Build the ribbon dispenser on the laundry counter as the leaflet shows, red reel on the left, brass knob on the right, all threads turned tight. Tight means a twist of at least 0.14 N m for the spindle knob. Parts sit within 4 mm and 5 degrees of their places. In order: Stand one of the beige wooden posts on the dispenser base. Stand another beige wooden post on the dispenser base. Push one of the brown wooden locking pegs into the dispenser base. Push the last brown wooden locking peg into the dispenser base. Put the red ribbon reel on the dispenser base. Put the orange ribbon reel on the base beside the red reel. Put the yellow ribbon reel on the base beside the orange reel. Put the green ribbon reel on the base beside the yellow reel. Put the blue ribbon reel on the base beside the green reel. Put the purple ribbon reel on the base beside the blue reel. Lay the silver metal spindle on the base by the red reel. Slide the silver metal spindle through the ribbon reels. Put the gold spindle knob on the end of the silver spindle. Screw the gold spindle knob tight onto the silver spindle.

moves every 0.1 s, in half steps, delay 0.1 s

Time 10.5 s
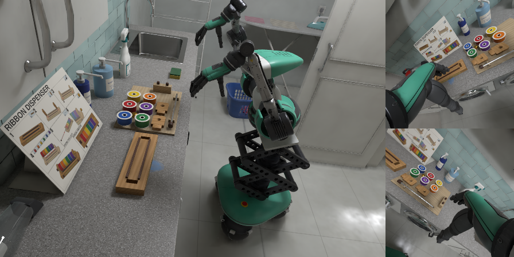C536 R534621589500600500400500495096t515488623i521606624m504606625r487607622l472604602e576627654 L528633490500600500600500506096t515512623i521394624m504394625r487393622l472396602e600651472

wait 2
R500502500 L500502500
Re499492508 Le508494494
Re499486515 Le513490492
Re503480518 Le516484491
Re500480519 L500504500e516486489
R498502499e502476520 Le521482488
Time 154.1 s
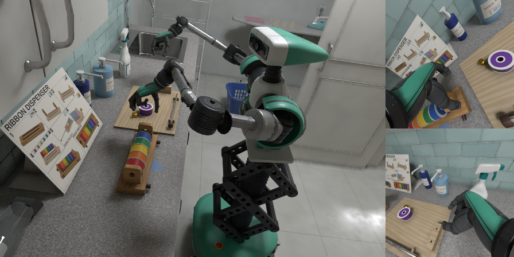C536 R470652618497576435400499503022t515521625i515573625m506543574r490540566l479539560e573646634 L467670508500600493600500496079t515500624i523406625m507406625r490460566l478461560e523620429

L496508545539500498500
L496510545539500498500
L496512545538500500500e497532489
L496514545538500500500e499528489
L496518545539500498500
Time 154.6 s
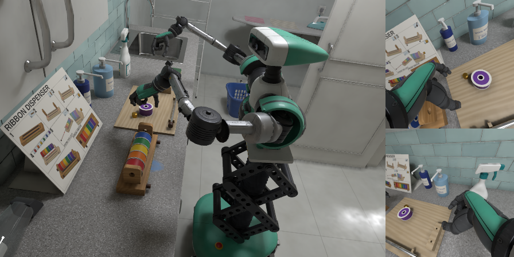C536 R470652618497576435400499503022t515521625i515573625m506543574r490540566l479539560e573647634 L466673521501596527600500496079t515500624i523406625m507406625r490460566l478461560e522628427

L495514547540500499500
L496524545540500499500
L494526542538500500500
L495530540538500500500
L495536540536500499500
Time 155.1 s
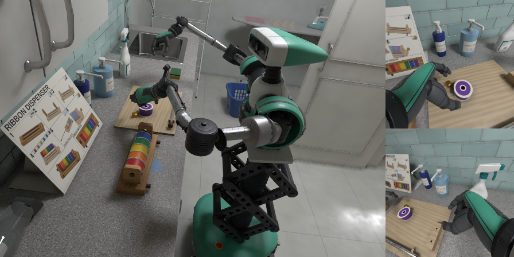C536 R470652618497576435400499503022t515521625i515573625m506543574r490540566l479539560e573647634 L464677534502582558600500496079t515500624i523406625m507406625r490460566l478461560e522638426

L497538535530500499500
L498534525519500500500
L499524515511500499500e500520506
L500512506
hold
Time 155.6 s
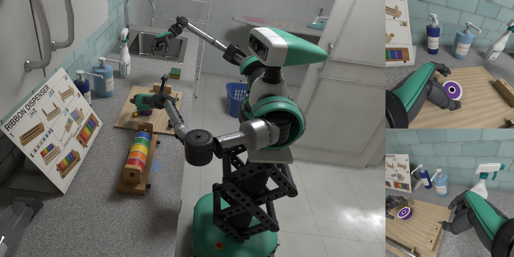C536 R470652618497576435400499503022t515521625i515573625m506543574r490540566l479539560e573647634 L464686543503567574600500496079t515500624i523406625m507406625r490460566l478461560e522650428

hold
hold
hold
L500506500
L500514500
L500524500
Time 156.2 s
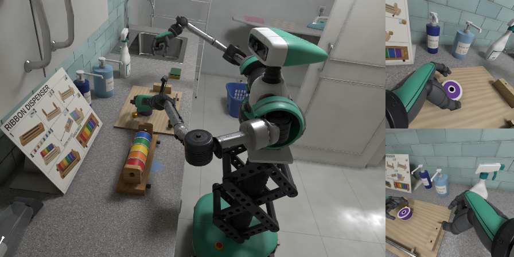C536 R470652618497576435400499503022t515521625i515573625m506543574r490540566l479539560e573647634 L464687543503567574600500496079t515500624i523406625m507406625r490460566l478461560e522650428

L501528498
L501528498
L500524500
L502520501
L500514500
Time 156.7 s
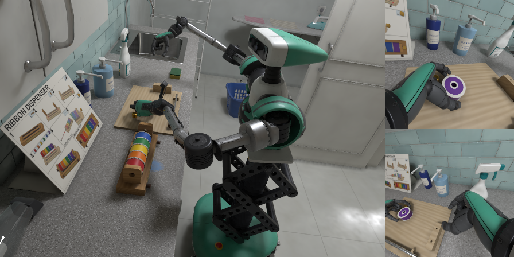C536 R470652618497576435400499503022t515521625i515573625m506543574r490540566l479539560e573647634 L464694543503567574600500496079t515500624i523406625m507406625r490460566l478461560e522654428

L500508500
hold
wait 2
Lt500494500i500506500m500506500
Lt500489500i500511500m500511500
Lt500495500i500502500m500502500
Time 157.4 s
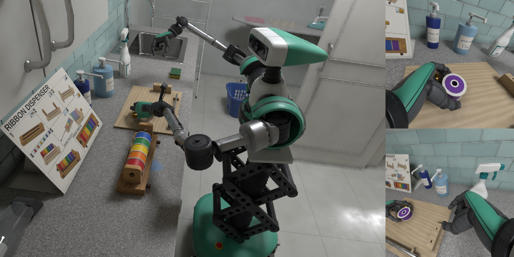C536 R470652618497576435400499503022t515521625i515573625m506543574r490540566l479539560e573647634 L464695543503567574600500496077t515499624i523407625m506407625r490460566l478461560e523655428

Lt501486500i500506500m500506500r500499498l501499498
Lt501476498i499511500m500509499r500500497
Lt502471496i499516499m499514498l501500497
Li499516499r500500497l501500498
Lt502471495i499519498m500515497r500500497l500500498
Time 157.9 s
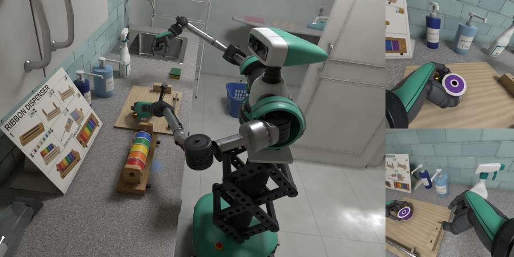C536 R470652618497576435400499503022t515521625i515573625m506543574r490540566l479539560e573647634 L464695543503567574600500496062t515490625i523412625m506414625r490460563l479461557e523655428

Ll500500498
Li499518499r500500497l500500498
Lt502471495i499516499m500513498l500499498
L500492500t501474496i499515499m499511498r500499497l500499498
L500480500t501476497i499514500m499510499l500499498
L501460496497500501500t501477498i499513500r500499498l500499498e495470496
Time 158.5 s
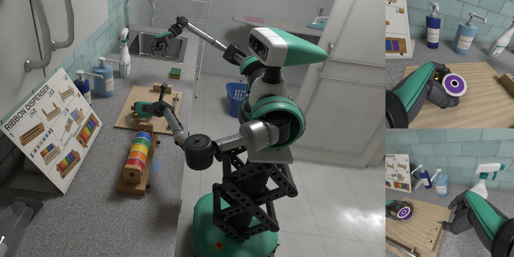C536 R470652618497576435400499503022t515521625i515573625m506543574r490540566l479539560e573647634 L464695543503567574600500496062t515491624i524413625m507415625r490460559l478460553e522655428

L502440494493500502500t502479498i499512500m500509499r500499498e493454496
L501432490485500501500l500499499e492440499
L504436482472500501500t502476497i499514499m500510498r500499499
L506444477464500501500t502473496i499515499m500511498r500498499
L507450473460502501500t502472496m500512498
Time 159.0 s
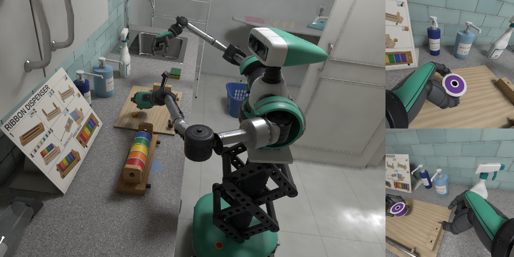C536 R470652618497576435400499503022t515521625i515573625m506543574r490540566l479539560e573647634 L464681540502575567600501496062t515492624i524413625m506415625r490458556l478458551e521643428

L506456470460502501500
L505460466460500501500t502473496m500511498
L506464464460500501500
L506466464460500501500e502448520
L506466464460500501500t502475496i498514499e503448524
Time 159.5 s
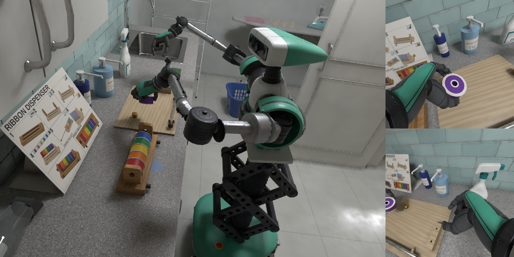C536 R470652618497576435400499503022t515521625i515573625m506543574r490540566l479539560e573647634 L465671531501593537600500496062t515491624i524413625m507415625r490457556l478458551e520629431

L504468461460500501500e504452520
L504470461460500501500
L505472460460500501500t502476497i499513499m500509499
L507474460460500501500t502478498i499512499
L508476458460500501500t502480498m500508499
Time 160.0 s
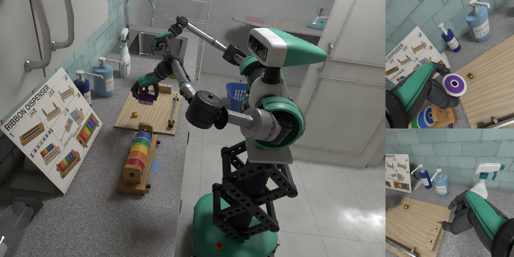C536 R470652618497576435400499503022t515521625i515573625m506543574r490540566l479539560e572647634 L466663520500600502600500496062t515492624i523413625m506415625r490457556l478458551e522617437

L507478460459500503500t501481499i499511500m500507499
L506480458459500503500t501482499i499510500
L506482458460500501500
L506484456460500501500t501476498i499513500m500509499e509472518
L506486456460500501500t502471495i499516499m500512498e509472516
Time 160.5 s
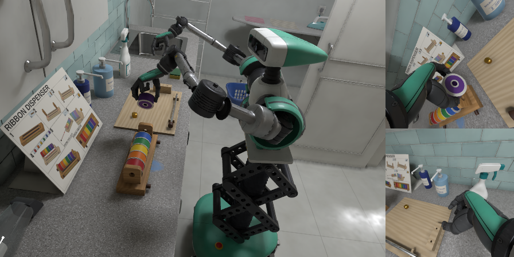C536 R470652618497576435400499503022t515521625i515573625m506543574r490540566l479539560e572647634 L468658507498594466600500495063t515492624i523413625m507415625r490457556l478458551e523610441

L506488456461500502500t502470495m500513498
L507492454461500502500t502469495i499517499
L505498453460500501500t501470495
L504506455461500502500t501472496e508482513
L506518458464500501500t501473496i498516499m499512498e512476515
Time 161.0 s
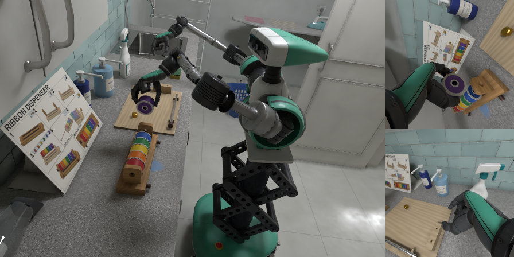C536 R470652618497576435400499503022t515521625i515573625m506543574r490540566l479539560e573647634 L469655494497576435600500495062t515491625i524413625m507415625r490457556l478458551e525605444

L506530464472500501500t501475496i498515499m499511498e506486513
L504538476485500501500t501476497i499514499e498502506
L500538487i499514499m500510499e493512502
L500530494t501477497e493512502
L501518498500500500500
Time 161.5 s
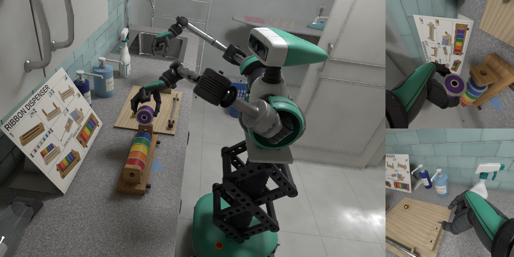C536 R470652618497576435400499503022t515521625i515573625m506543574r490540566l479539560e573647634 L470662486496562422600500495062t515491625i524413625m506415625r490457556l478458551e526604446

Li499513499
hold
hold
hold
hold
L500502500497500501500t501478498m500509499
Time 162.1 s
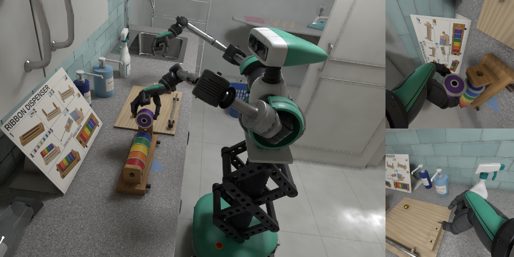C536 R470652618497576435400499503022t515521625i515573625m506543574r490540566l479539560e573647634 L470664485496562422600500495062t515491624i524413625m506415625r490457556l478458551e525604446

L499506502494500500500
L501512504492500499500
L500514506491500501500t501477497
L501514509493500502500t501473496i499514499m500511498
L502510507t501471496i499515499m500512498
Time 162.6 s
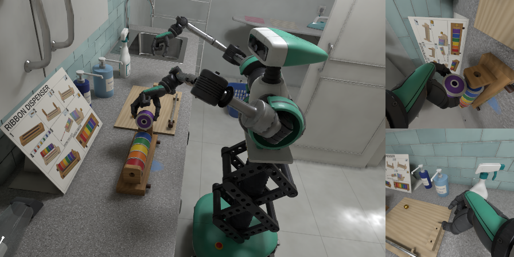C536 R470652618497576435400499503022t515521625i515573625m506543574r490540566l479539560e573647634 L470666486496557418600500495062t515492624i524414625m506415625r490457556l478458551e524606449

L501510503504500499500
L501510498511500499500t501473496m500511498
L500512494515500499500t502474496i499514499
L501514492517500499500t502475497m500510499
L499516489517500499500
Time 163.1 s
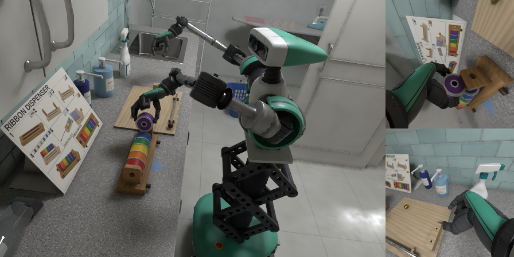C536 R470652618497576435400499503022t515521625i515573625m506543574r490540566l479539560e573647634 L470670486496563422600500495062t515492624i524414625m507415625r490457556l478458551e524607448

L499516491517500499500t501477497i498513499m500509498
L500514494515500499500t501478498i498512500
L499510496511500499500
Lm500508499
Lt502476497i499513499m500510499
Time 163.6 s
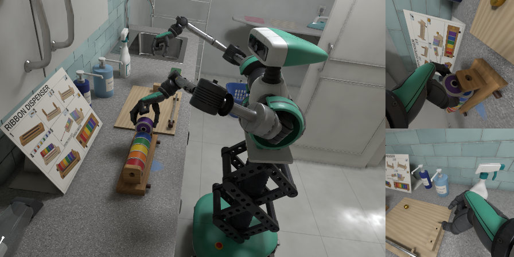C536 R470652618497576435400499503022t515521625i515573625m506543574r490540566l479539560e573647634 L470674485497572431600500495062t515492624i523413625m507415625r490457556l478458551e524609441

L502500501t502473496i499515499m500511498
Lt502470495i499517499m500513498
Li499516499m500512498
Lt502472496
Lt502473496i498515499m500511498
Lt502475496i498514499
Lt502477497i498513499m500509499
L501504498
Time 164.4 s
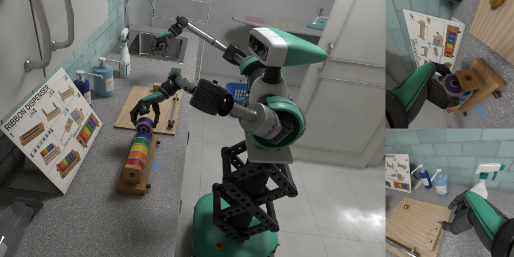C536 R470652618497576435400499503022t515521625i515573625m506543574r490540566l479539560e573647634 L470674485497572431600500495062t515491624i524413625m507415625r490457556l478458551e524609441

L501510498t501479498i499512500
L500522500500498500500t501480498m500508499e497502508
L500528500i499511500
L500530500t501479498i499512499
L501530498t501476497i499514499m499510498
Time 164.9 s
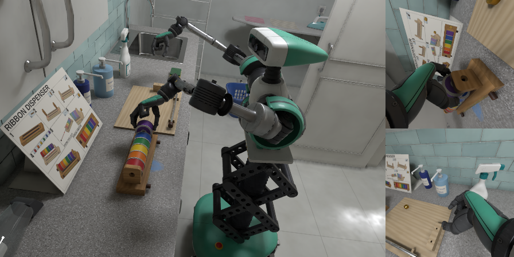C536 R470652618497576435400499503022t515521625i515573625m506543574r490540566l479539560e573647634 L470678485497572430600500496062t515492624i524413626m507415625r490457556l478458551e523610442

L501528498t502474496i499515499m499511498
L500520500
L500512500t501475497i499514499m500510499
L500508500
Lt501477498i499513500m500509499
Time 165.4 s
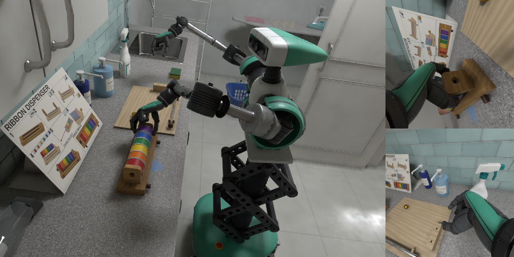C536 R470652618497576435400499503022t515521625i515573625m506543574r490540566l479539560e573647634 L470684485497572430600500496062t515492624i524413625m506415625r490457556l478458551e522613443

hold
Lt502479498i499512500m500508499
Lt502477497m500509498
Lt502481498i499510499m500508499
Lt500494500i500504500m500503500
Lt500501500i500499500m500499500
Lt500501500i500499500
Lt500501500i500498500m500498500
Lt500502500i500498500m500497500
Lt500506500i500494500m500494500r500501501l500501501
Lt500508500i500493500m500493500r500501502l500500503
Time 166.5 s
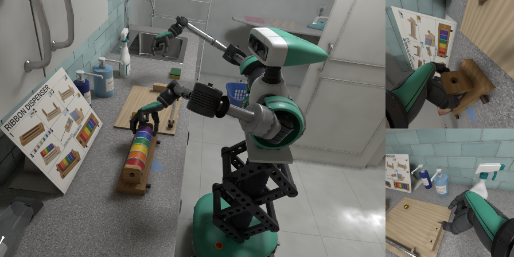C536 R470652618497576435400499503022t515521625i515573625m506543574r490540566l479539560e573647634 L470685485497572430600500496068t514495624i524411625m506413625r490457556l478458551e521614443

Lt500505500i500496500r500502506l500501504
Lr500501504l501503504
Lr500502506l501502505
Lr500501505l501501503
Lt501500500l500500503
